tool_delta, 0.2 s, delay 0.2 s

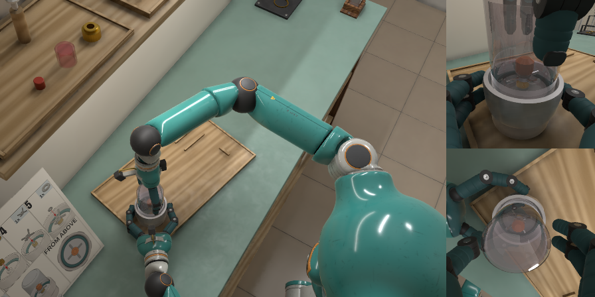R -90 1199 679, 1 100 -2, -36 3 93, 82, tips 0 -52 146, 12 47 147, -12 47 147. L -90 1268 666, -18 16 97, 98 -1 18, 84, tips 0 54 145, 12 -48 147, -12 -48 147. Base. Camera 1321, 7 82 57, 100 -9 0

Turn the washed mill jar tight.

R502499499500500395498t500503500i500501500m500502500 L500500500500500500486t500471498i500521498m500523498 B500500500
